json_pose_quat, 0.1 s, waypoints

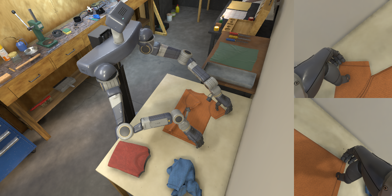R 615 -149 821, 2 0 -100, 100 1 2, 42, tips 15 18 124, 21 75 125, 4 75 125, -12 76 122, -28 78 109. L 697 155 819, 2 0 -100, -100 0 -2, 42, tips 15 -18 124, 21 -75 125, 4 -75 125, -13 -76 122, -28 -77 109. Base. Camera 724 -708 1859, -41 53 -75, 85 51 -10
{"right": {"position": [0.615, -0.149, 0.821], "rotation": [0.007, 0.705, 0.709, 0.008], "gripper": 0.042, "thumb": [0.015, 0.018, 0.124], "index": [0.021, 0.075, 0.125], "middle": [0.004, 0.075, 0.125], "ring": [-0.012, 0.076, 0.122], "little": [-0.028, 0.078, 0.109]}, "left": {"position": [0.697, 0.155, 0.819], "rotation": [0.006, -0.708, 0.706, -0.008], "gripper": 0.042, "thumb": [0.015, -0.018, 0.124], "index": [0.021, -0.075, 0.125], "middle": [0.004, -0.075, 0.125], "ring": [-0.013, -0.076, 0.122], "little": [-0.028, -0.077, 0.109]}, "base": [0.000, 0.000, 0.000]}

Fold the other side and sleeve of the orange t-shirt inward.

{"right": {"position": [0.615, -0.149, 0.814], "gripper": 0.043, "middle": [0.004, 0.076, 0.125], "little": [-0.027, 0.077, 0.109]}, "left": {"position": [0.697, 0.155, 0.816], "rotation": [0.004, -0.708, 0.706, -0.009], "middle": [0.004, -0.076, 0.125], "ring": [-0.012, -0.076, 0.122], "little": [-0.028, -0.078, 0.110]}}
